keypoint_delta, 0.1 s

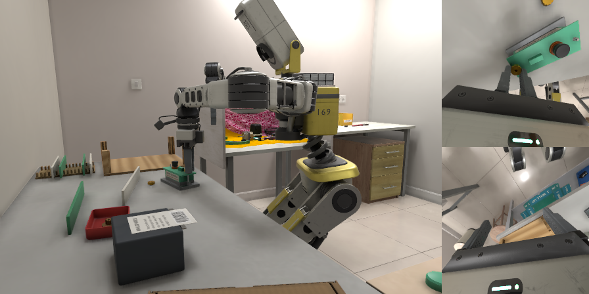R -32 107 1295, 0 100 0, 0 0 -100, 110. L -98 216 901, 0 100 0, 10 0 99, 20. Base. Camera 1022, 0 17 99, 100 2 0

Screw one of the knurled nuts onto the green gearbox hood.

R500500500 L499501498507500477493500523
